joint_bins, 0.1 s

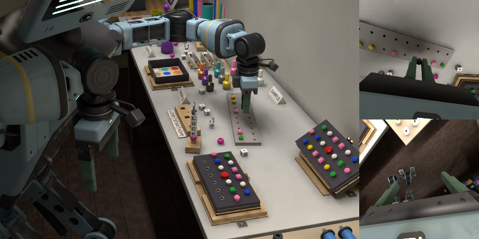R joints 24 118 34 131 -53 89 -129, 332 -314 260, 0 0 -100, 0 -100 0, 110. L joints 115 56 -82 94 87 -93 55, 544 342 76, 0 0 -100, 28 -96 0, 14. Torso joints 355. Base. Camera 670 -1060 827, -21 84 -50, 97 24 0

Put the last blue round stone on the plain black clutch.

128 128 128 128 128 128 128 255 128 120 130 133 128 125 143 0 128 128 128 128
